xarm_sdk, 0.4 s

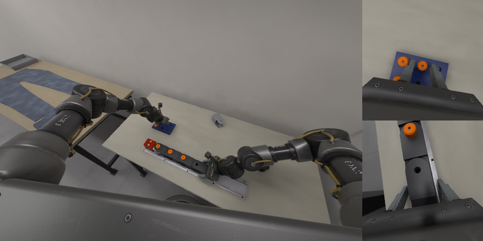R 345 -89 36, 16 48 -86, 95 -31 0, 74. L 648 193 40, 45 -14 -88, -30 -96 0, 39. Base. Camera 125 9 745, 61 7 -79, 12 -99 0
right.set_servo_cartesian([344.6, -88.9, 35.9, 179.8, -30.4, 72.1])
right.set_gripper_position(570)
left.set_servo_cartesian([647.8, 192.6, 40.4, 179.7, -28.2, -17.1])
left.set_gripper_position(304)
base.move(0.0, 0.0, 0.0)

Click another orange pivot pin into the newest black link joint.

right.set_servo_cartesian([344.4, -88.9, 36.7, 179.8, -30.4, 72.1])
left.set_servo_cartesian([653.1, 191.5, 31.9, 179.8, -28.4, -17.0])
